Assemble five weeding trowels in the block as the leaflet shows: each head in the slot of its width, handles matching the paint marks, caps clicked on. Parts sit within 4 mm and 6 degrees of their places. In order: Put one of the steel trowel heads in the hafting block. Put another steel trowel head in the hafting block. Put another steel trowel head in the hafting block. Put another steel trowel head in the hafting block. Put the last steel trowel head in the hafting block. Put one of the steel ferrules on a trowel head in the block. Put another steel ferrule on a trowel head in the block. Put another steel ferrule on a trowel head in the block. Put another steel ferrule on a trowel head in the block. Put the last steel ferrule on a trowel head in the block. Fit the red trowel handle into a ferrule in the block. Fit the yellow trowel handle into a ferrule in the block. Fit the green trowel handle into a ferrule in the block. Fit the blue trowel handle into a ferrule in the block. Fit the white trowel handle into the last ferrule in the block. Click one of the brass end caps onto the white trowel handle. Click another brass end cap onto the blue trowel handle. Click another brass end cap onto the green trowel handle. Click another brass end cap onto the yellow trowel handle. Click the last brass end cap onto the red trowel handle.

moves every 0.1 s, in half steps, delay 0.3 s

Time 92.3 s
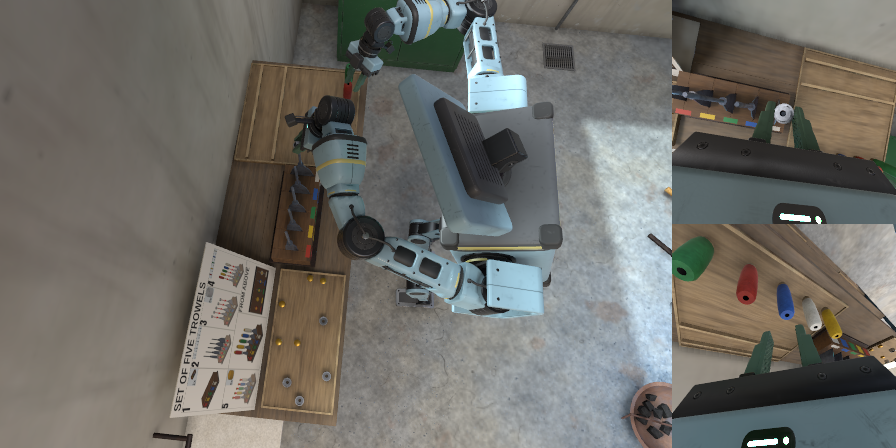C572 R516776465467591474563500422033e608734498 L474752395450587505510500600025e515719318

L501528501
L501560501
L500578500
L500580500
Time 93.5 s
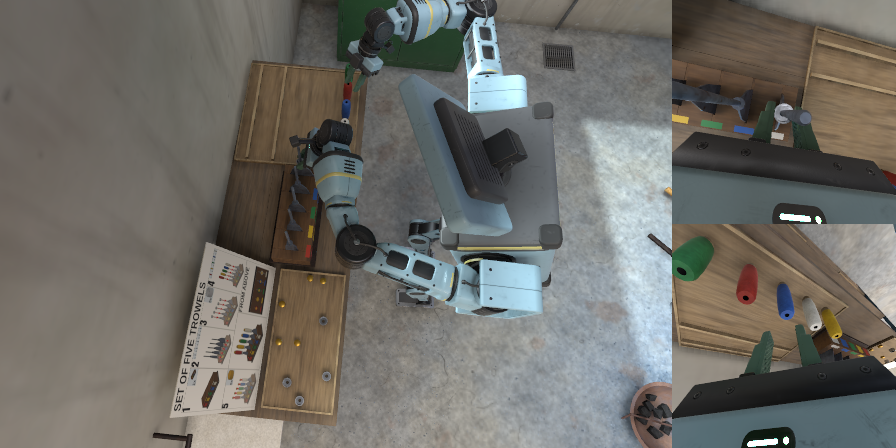C572 R516776465467591474563500422033e608734498 L474778395450586505510500600025e513733316

L500500500500500500517
hold
hold
hold
hold
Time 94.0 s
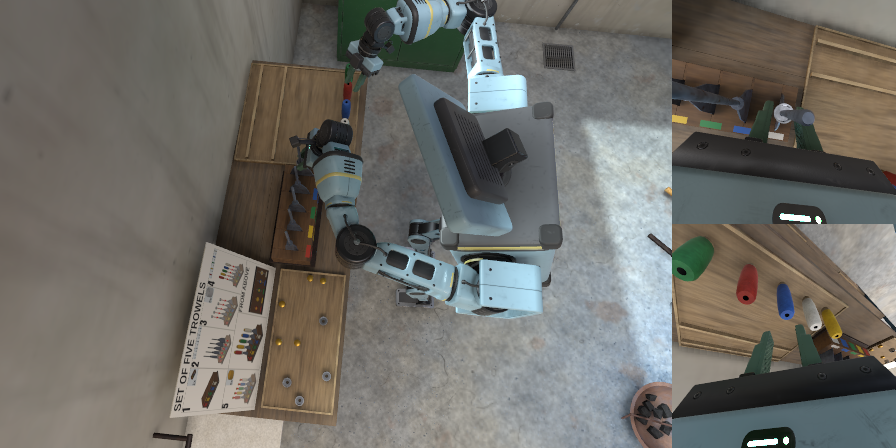C572 R516776465467591474563500422033e608734498 L474778395450586505510500600037e513733316

hold
L525490497500500500503
L551482488
L556484462
L547496434
L527512412e482498415
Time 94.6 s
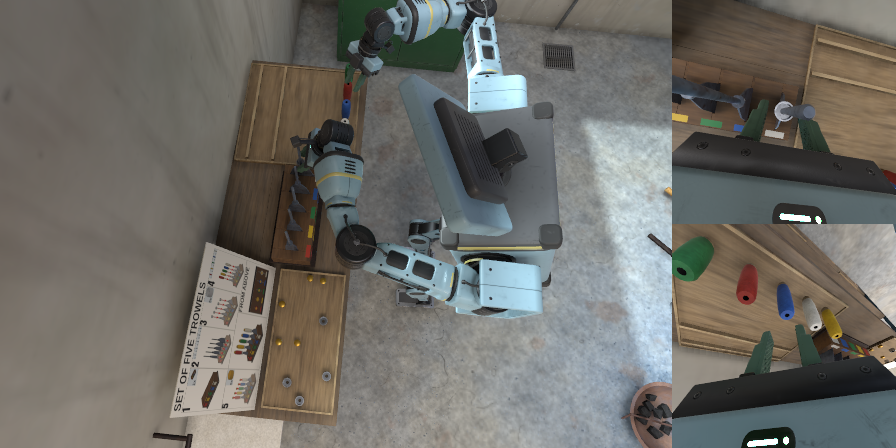C572 R516776465467591474563500422033e608734498 L478776394450586505510500599045e513732315

L511522402
L505524399
L507524398
L507524398
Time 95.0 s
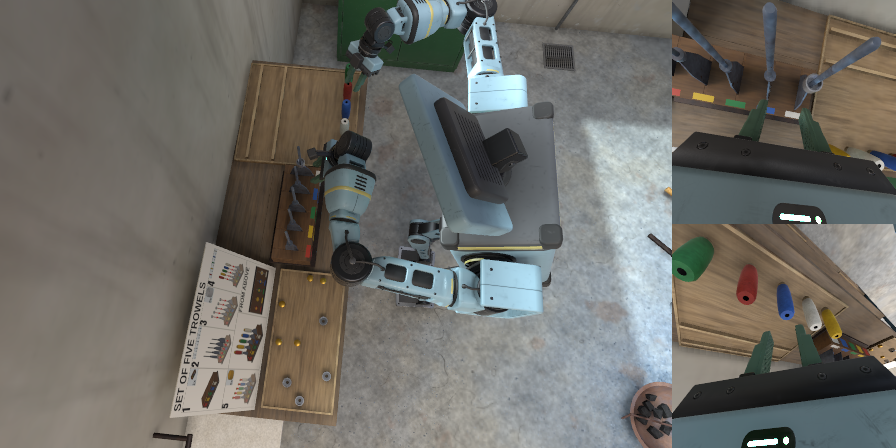C572 R516776465467591473563500422033e608734498 L486776382449586505510500599045e510731303

L505526399
L505526399
L505524399e525508399
L505524399e532504400
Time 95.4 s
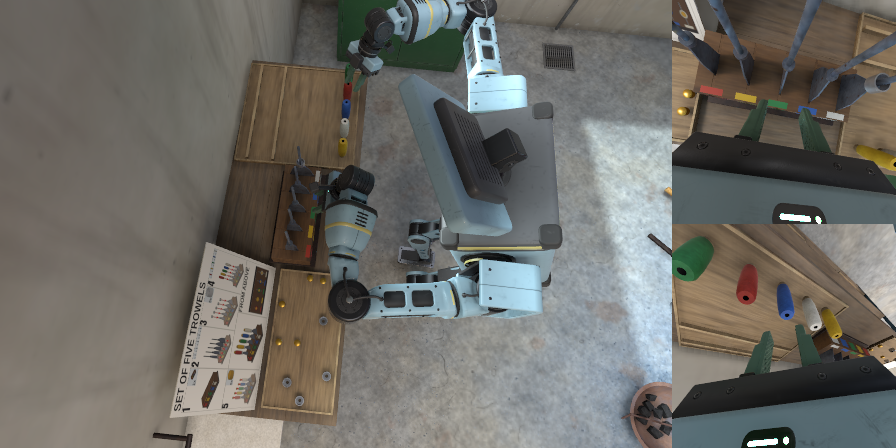C572 R516776465467591473563500422033e608734498 L488782357450586505510500599045e510735275

L507524401e541508397
L507524401e548510404
L504522401e556506404
L505526399e563506408
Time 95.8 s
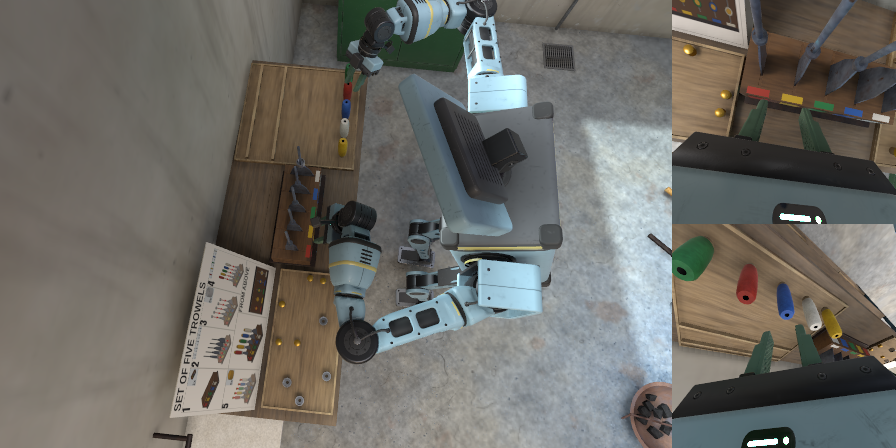C572 R516776465467591473563500422033e608734498 L489787338450586505510500600045e515736258

L507524401
L507524401
L504522401
L505524399
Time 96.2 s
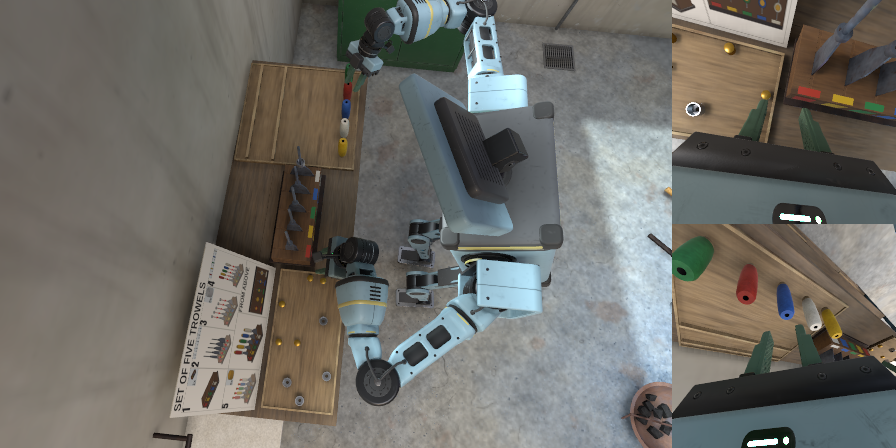C572 R516776465467591474563500422033e608733498 L490792316450586505510500600045e527738237

L505524402
L504528415
L504530432
L502536460
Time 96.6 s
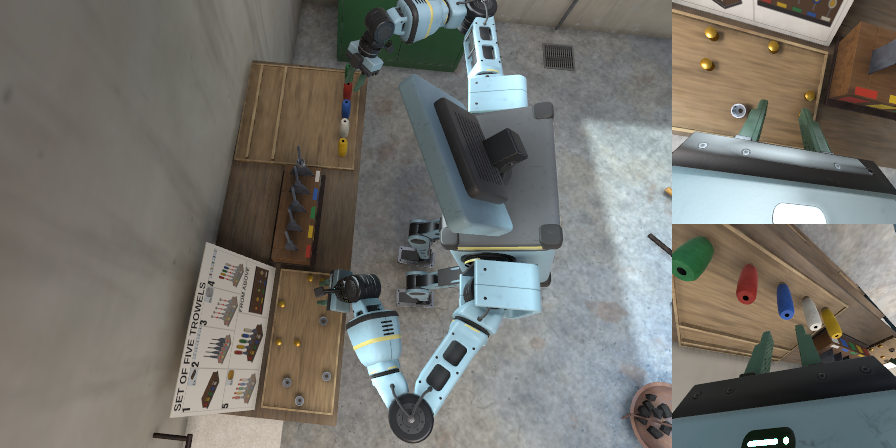C572 R516776465467591473563500422033e608734498 L492797294450586505510500600045e546740220

L501536484
L500528497
L500516500
L500506500
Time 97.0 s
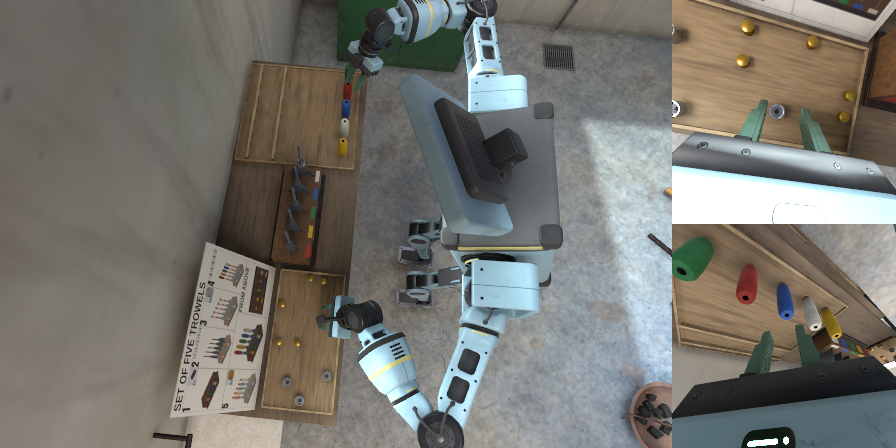C572 R516776465467591474563500422033e608734498 L493804279450586505510500600045e559740212

L500502500
hold
hold
hold
